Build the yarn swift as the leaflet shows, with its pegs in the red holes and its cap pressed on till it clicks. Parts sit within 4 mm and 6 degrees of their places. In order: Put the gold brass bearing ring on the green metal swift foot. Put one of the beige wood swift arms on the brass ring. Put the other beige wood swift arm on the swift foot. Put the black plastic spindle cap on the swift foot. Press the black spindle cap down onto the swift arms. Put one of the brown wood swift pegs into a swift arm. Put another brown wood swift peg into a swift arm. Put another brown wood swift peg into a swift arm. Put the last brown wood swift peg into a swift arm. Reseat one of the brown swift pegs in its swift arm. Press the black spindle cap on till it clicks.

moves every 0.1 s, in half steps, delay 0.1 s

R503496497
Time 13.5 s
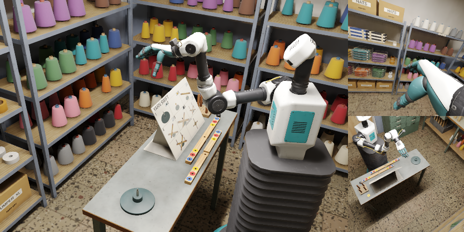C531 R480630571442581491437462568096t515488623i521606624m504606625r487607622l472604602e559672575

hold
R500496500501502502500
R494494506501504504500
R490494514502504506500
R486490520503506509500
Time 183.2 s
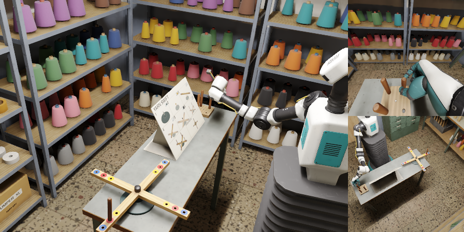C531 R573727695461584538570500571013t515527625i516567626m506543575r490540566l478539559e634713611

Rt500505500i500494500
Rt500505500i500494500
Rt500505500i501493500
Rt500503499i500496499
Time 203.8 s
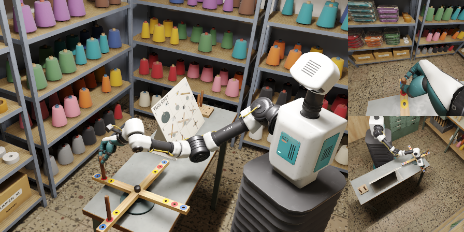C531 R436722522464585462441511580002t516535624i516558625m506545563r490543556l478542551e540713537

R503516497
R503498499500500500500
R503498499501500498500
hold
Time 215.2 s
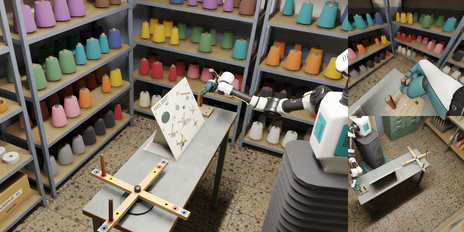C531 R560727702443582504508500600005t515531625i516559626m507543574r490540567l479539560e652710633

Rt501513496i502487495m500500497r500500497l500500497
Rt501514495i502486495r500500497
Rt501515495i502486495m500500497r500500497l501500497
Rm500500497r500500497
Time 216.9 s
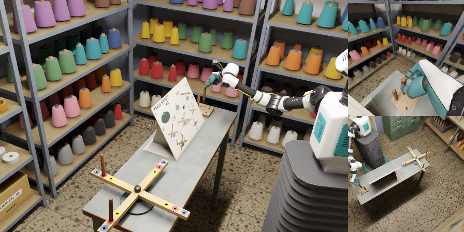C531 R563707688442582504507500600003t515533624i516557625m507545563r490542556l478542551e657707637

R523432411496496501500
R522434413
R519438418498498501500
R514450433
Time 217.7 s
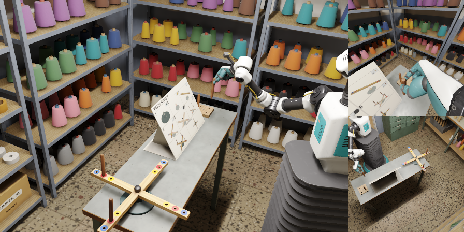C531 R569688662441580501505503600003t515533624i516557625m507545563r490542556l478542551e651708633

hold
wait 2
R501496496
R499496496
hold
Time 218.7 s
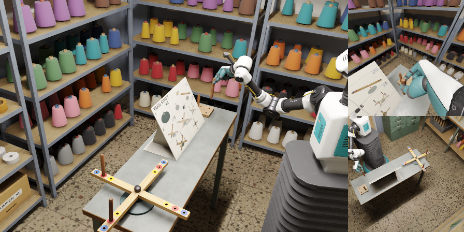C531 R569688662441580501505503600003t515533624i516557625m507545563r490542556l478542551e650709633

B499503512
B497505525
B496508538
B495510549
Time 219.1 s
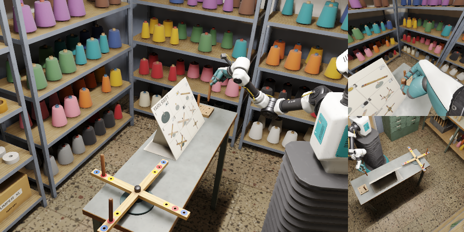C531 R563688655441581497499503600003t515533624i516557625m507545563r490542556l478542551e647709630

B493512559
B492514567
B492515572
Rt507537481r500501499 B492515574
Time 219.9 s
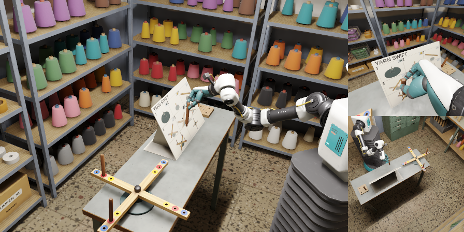C531 R529688584447581474460503591003t516533624i516557625m507545563r490543556l478542551e616708597

B494511551
B496508539
B497505528
B498503515
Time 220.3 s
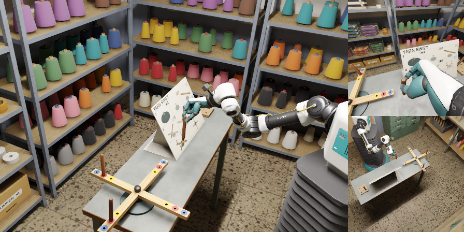C531 R525687556451581467447503585003t516533624i516557625m507545563r490543556l478542551e608708580

hold
hold
hold
hold
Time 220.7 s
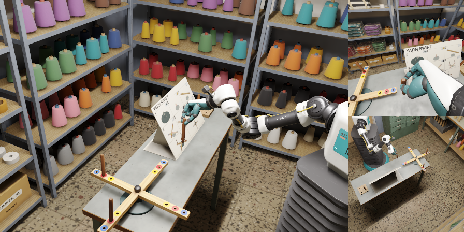C531 R524688554452581466445503584003t516533624i516557625m507545563r490543556l478542551e607708578

hold
R492508491
R479522486498498501500
R461542476
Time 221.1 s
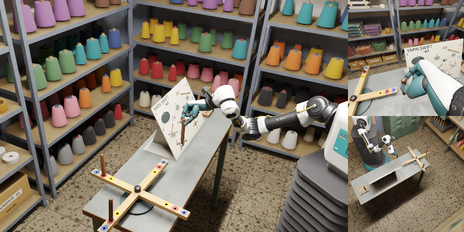C531 R523689553452580465445503584003t516533624i516557625m507545563r490543556l478542551e607709576

R448556473495498503500
R441564467495496503500
R442562469495496503500
R453550474497498503500
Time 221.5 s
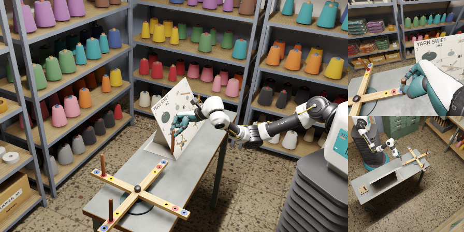C531 R511702547452579461443505582003t516533624i516557625m507545563r490543556l478542551e608714567

R470534481497498503500
R486514490
hold
hold
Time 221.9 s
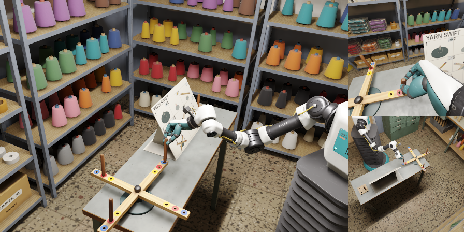C531 R505709544452578459442506581003t516533624i516557625m507545563r490543556l478542551e608716561

R502496499
R502496499
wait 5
R502496501
hold
hold
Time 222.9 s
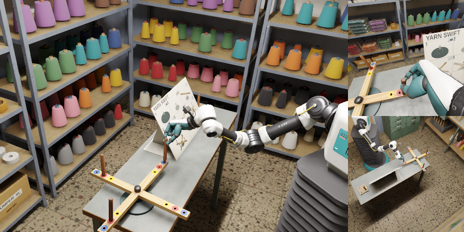C531 R505709544451577459442506581003t516533624i516557625m507545563r490543556l478542551e608716561

hold
R494500492501506502500
R485506485503510503500
R481510478503510503500
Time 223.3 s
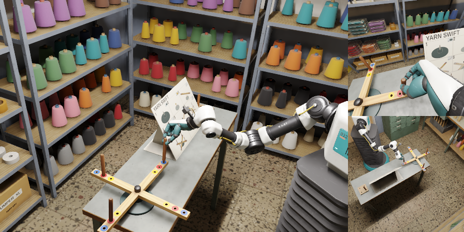C531 R504709543450577461444505583003t516533624i516557625m507545563r490543556l478542551e607716559

R481508480501510502500
R489504488
hold
hold
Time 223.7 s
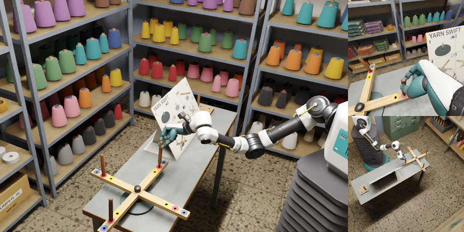C531 R500711540447577465448504586003t516533624i516557625m507545563r490543556l478542551e606716551

hold
R502496499502500501500
hold
hold
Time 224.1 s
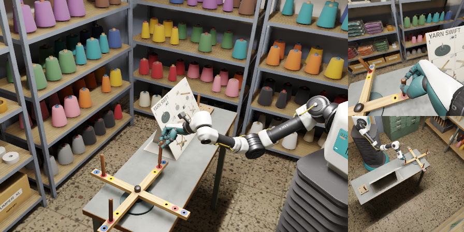C531 R500711540447577465448503586003t516533624i516557625m507545563r490543556l478542551e606716551

R504494499
hold
hold
R502500499
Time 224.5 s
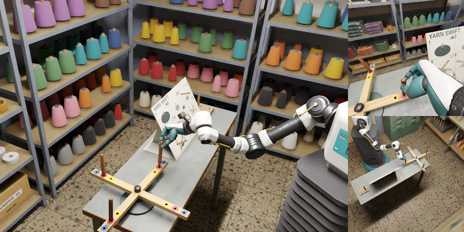C531 R500711540447577465448503586003t516533624i516557625m507545563r490543556l478542551e606716551

R503504497
R505506497
R505504497
R502506499
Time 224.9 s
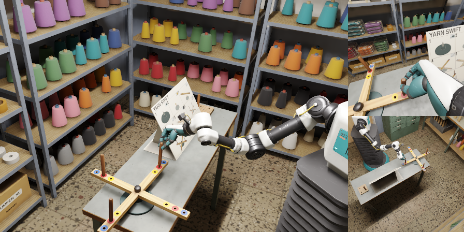C531 R500713540447577465448503586003t516533624i516557625m507545563r490543556l478542551e607716551

R502508499
R502510499
R502510499
R504510501
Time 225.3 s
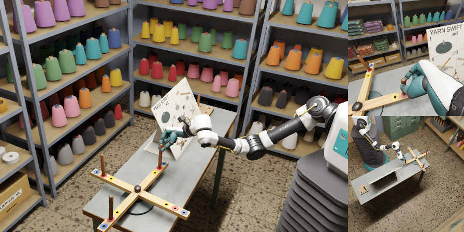C531 R500715540447577465448503586002t516533624i516557625m507545563r490543556l478542551e607717551

R504506501
hold
R502498499
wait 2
R502498499
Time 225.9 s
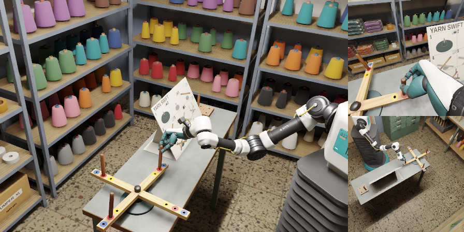C531 R500717540447577465448503586002t516533624i516557625m507545563r490543556l478542551e608718551

R502502499
R502506499498498501500
R502508501
R502508501
R504510499500498500500
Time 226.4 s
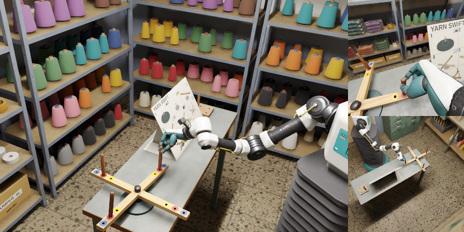C531 R500718540447576464448504585002t516533624i516557625m507545563r490543556l478542551e609719552

R502512499498498499500
R502512499
R502512499498498499500
R502514499
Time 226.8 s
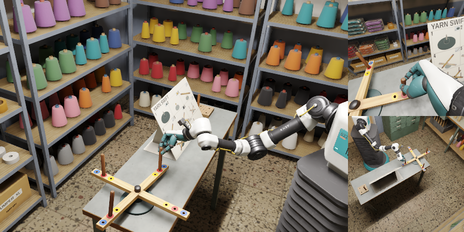C531 R500720540447576463447504585002t517533624i516557625m507545563r490543556l478542551e610719553

R502514499499498502500
R502514499
R502514499498498499500
R502512499
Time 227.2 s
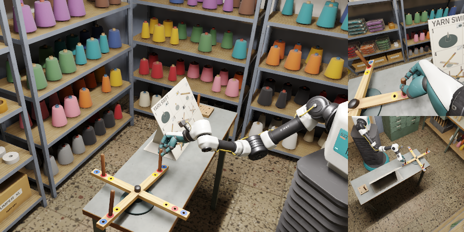C531 R500722540446575462446504584002t517533624i516557625m507545563r490543556l478542551e611720554

R503516497
R502518494
hold
R501498498500500500500t503537481i508463477
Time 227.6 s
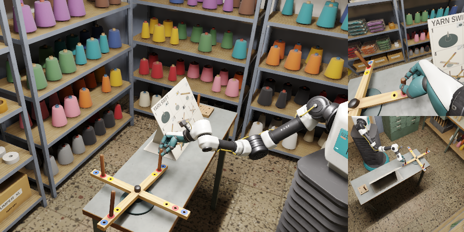C531 R500722540446574461445504584002t518534624i516557625m507545563r490543556l478542551e611720555

R501498498501500498500
hold
hold
hold
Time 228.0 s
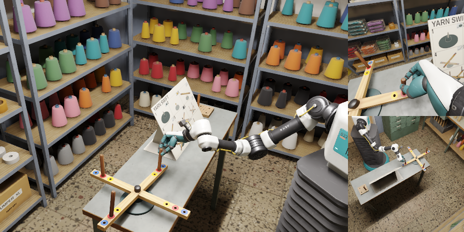C531 R500722540446575461445504584002t517534624i516557625m507545563r490543556l478542551e611720555

R503502497
hold
R500492492504498495500
R498478487509498492500
R496470484512500493500
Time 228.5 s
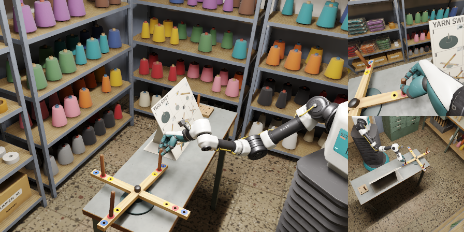C531 R500721540448577462445504583002t516533624i516557625m507545563r490543556l478542551e610720554

R496466484514500494500
R499474489
R501486496502500499500
R504494501
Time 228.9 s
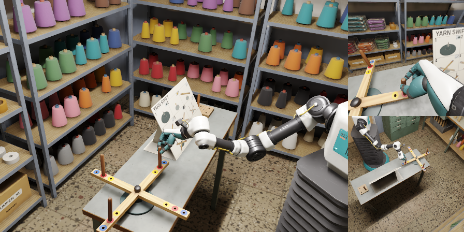C531 R499717537451581468445500583002t516533624i516557625m507545563r490543556l478542551e606716547

hold
hold
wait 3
R504496499
R507496498t503528488i506470485
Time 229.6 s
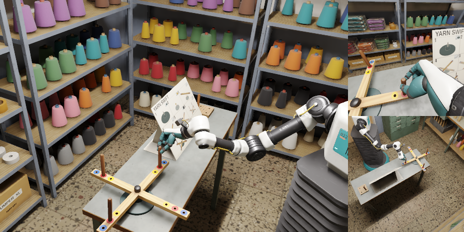C531 R499716538451581468445500584002t516534624i516557625m507545563r490543556l478542551e606716547

R507496498t501510497i502489496
Rt500499500i500501500
Rt500497500i500503500
Rt500496500i499504500
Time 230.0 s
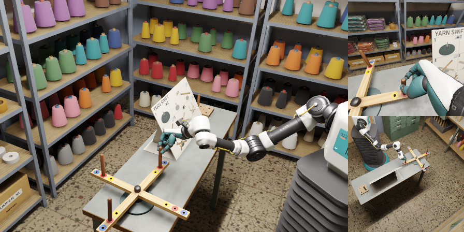C531 R499716537451581468445500584006t516531624i516559626m507545563r490543556l478542551e606716547

Rt500491500i499511499m500498503r500498504l501498502
Rt499493500i499509499m500498505r500499504l501498505
Rt500497500i500506500m499499508r500498507l500499504
R504494499t500498500i500504500l500499503
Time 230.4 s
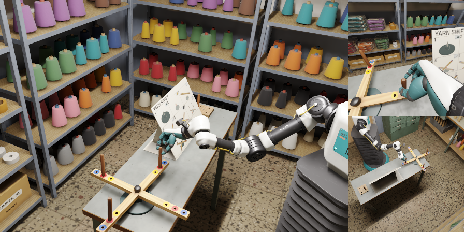C531 R499716537451581468445500584017t515524624i515569625m507543567r490541560l479540554e606716547

R511486505m500500502r500500503l500500502
R520474510i500501500m500500502r500500502
R534462518m500500502r500500502l500500502
R547456524r500500502l501499502
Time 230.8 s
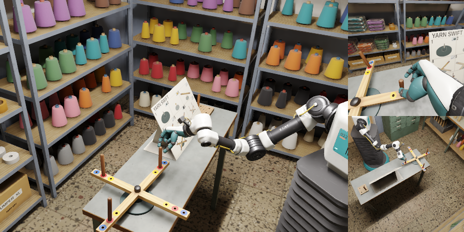C531 R502713539451581468445500584020t515523624i515572625m506543572r490541564l478540557e607716549

R564462531502498499500m500501502l500500502
R580474533503496497500r500500501l500500501
R584480532501494498500l500500501
R579482529501494498500
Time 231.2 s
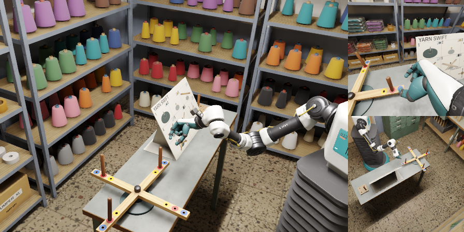C531 R516707546452582468444499583020t515522624i515572625m506544574r490541566l478539559e610719561

R560486521
R542490514501498498500
R522494504501498498500
hold
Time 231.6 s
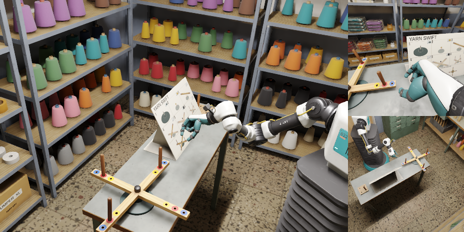C531 R527705550453582467442499581020t515522624i515572625m506544574r490540566l478539560e616718578

hold
hold
hold
hold
B500499497
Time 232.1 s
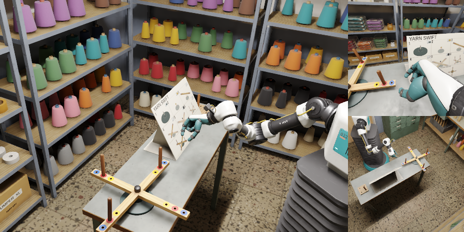C531 R527705550454583467441500581020t515522624i515572625m506544574r490540566l478539560e616718579

R502496499 B499495488
B498489474
B497483461
B496479450
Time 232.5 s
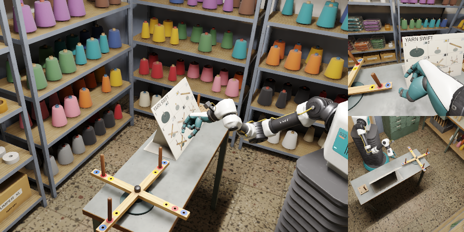C531 R528705558453583469445499583020t515522624i515572625m506544574r490540566l478539560e618717584

B495475441
B494472433
B494470428
B494470426
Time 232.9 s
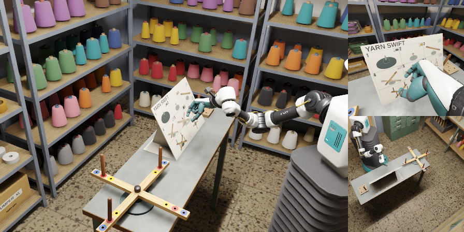C531 R536705598448583478460499592020t515522624i515572625m506544574r490540566l478539560e629717607

B494470427
B493471430
B494474436
B495477445
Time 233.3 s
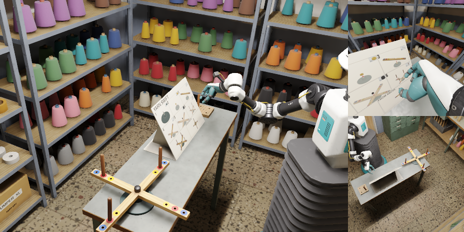C531 R555705644445583490481500598020t515522624i515572625m506544574r490540566l478539560e649717632

B496481454
B498486465
B499491478
B499496491
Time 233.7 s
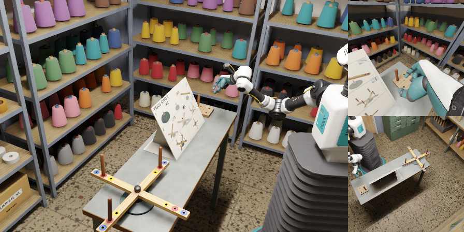C531 R574705671444583498496500600020t515522624i515572625m506544574r490540566l478539560e664718646

hold
hold
hold
hold
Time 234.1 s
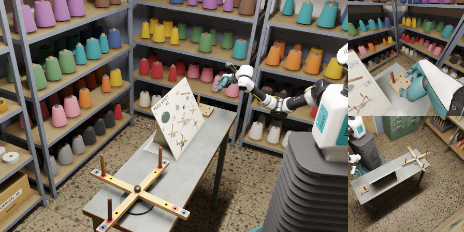C531 R576705674444583499497499600020t515522624i515572625m506544574r490540566l478539560e666718647

hold
hold
hold
hold
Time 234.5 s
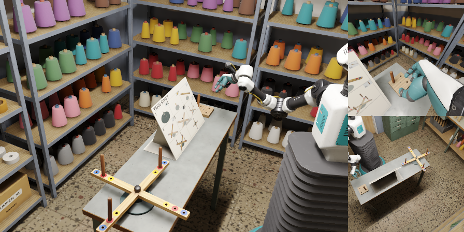C531 R576705674444583499498500600020t515522624i515572625m506544574r490540566l478539560e666717647

R493504504
R482516516500498500500
R468532530499496498500
R458542539499494498500
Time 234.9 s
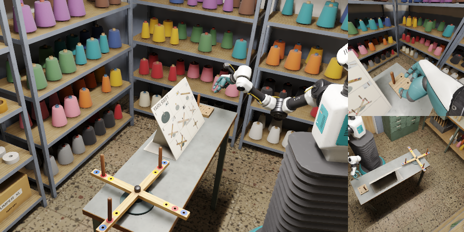C531 R572709678444583498496500600020t515522624i515572625m506544574r490540566l478539560e665718647

R453548543499494498500
R454548545502494499500
R461538536502494499500
R474524523
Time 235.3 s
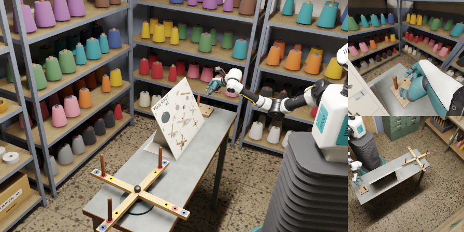C531 R564718686446584496492500600020t515522624i515572625m506544574r490540566l478539560e661718645

R487510511
hold
hold
hold
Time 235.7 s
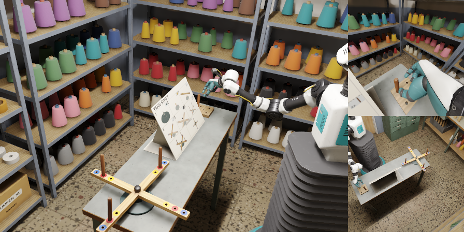C531 R561721689446584495491500600020t515522624i515572625m506544574r490540566l478539560e659718643

hold
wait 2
R493508498
R483518499
R476520498t500504500i500496500r500500499l501500499
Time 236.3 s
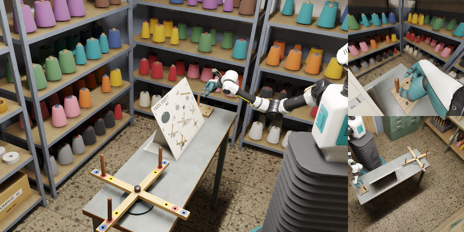C531 R560723689446584495491500600020t515522624i515572625m506544574r490540566l478539560e658718643

R478516497500500500500t500502500i500497500r500499500l501500500
R480512496t500504499i500495499r500500499
R484506497t500499500i499500500r500500501
R490500495t500504499i500496499r500500499
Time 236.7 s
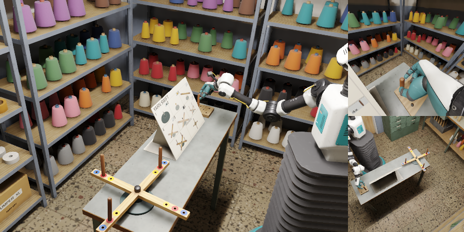C531 R555727689446584495491500600015t515526624i515568625m506544574r490540566l479539559e653718639

Rt500508499i501491498m500500497r500500497l500500498
Rt501512498i502488497
R504496499t500498501i500502501m500500501r500500501l500500501
Rt500501500i500500501m500500501r500500501l500500501
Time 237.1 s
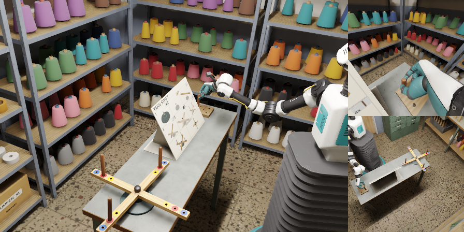C531 R554727688446584495491500600005t516532623i516561623m506544571r490540563l479539558e652718637

Rt500506499i500494499m500500498r500501498l500501498
Rt500511497i501488497r500500497l501500497
Rt500510497i501489497m500500497r500500497l501501497
Rt501510497m500500497r500500497l501501498
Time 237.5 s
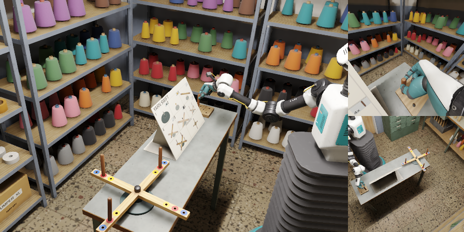C531 R554727688446584495491500600003t515533623i516560624m506544570r490540562l479539556e652718637

Rt501506499i501494499m500500497l500500498
Rt500502500i500498500m500500497r500500497l500500498
Rm500500497r499501498l500500498
Rt500505499i500496499m500501498
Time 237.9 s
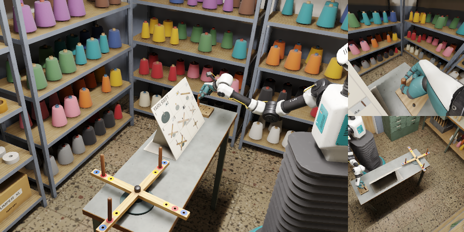C531 R554727688446584495491500600004t515533624i516560625m507544566r491540559l479540554e652718638

Rl500501499
R501496497t501507498i501494498r500501500l500501500
R501484497t501512497i502488496
R501470497t502516495i503484494r500501499l500500499
R501454497t502516495m500500499r500501498
